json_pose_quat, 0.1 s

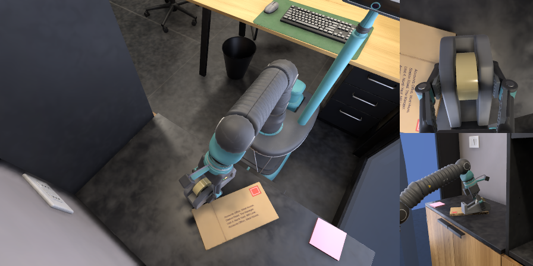R 696 23 65, 35 -12 -93, -24 -97 3, 58. Camera 825 141 669, -38 -33 -86, -60 80 -4
{"arm": {"position": [0.696, 0.023, 0.065], "rotation": [0.038, 0.975, -0.117, 0.183], "gripper": 0.058}}

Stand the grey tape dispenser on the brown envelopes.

{"arm": {"position": [0.698, 0.071, 0.064], "rotation": [0.049, 0.962, -0.198, 0.181], "gripper": 0.050}}
